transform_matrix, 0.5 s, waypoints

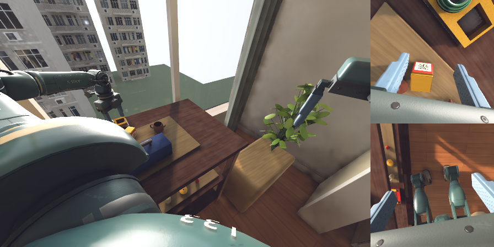R 415 -39 332, 0 0 -100, 0 -100 0, 110. L 225 669 111, 1 1 -100, 92 39 1, 66. Base. Head 43 39. Camera 92 58 494, 57 53 -63, 68 -73 0
right matrix: 1.000 0.000 -0.001 0.415 0.000 -1.000 0.000 -0.039 -0.001 0.000 -1.000 0.332; gripper: 0.110
left matrix: -0.387 0.922 0.010 0.225 0.922 0.387 0.007 0.669 0.003 0.012 -1.000 0.111; gripper: 0.066
base: 0.000 0.000 0.000
head: 0.750 0.680

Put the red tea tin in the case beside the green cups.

right matrix: 1.000 0.000 0.000 0.415 0.000 -1.000 0.000 -0.039 0.000 0.000 -1.000 0.333
left matrix: -0.466 0.885 0.011 0.243 0.885 0.466 0.004 0.604 -0.001 0.011 -1.000 0.095
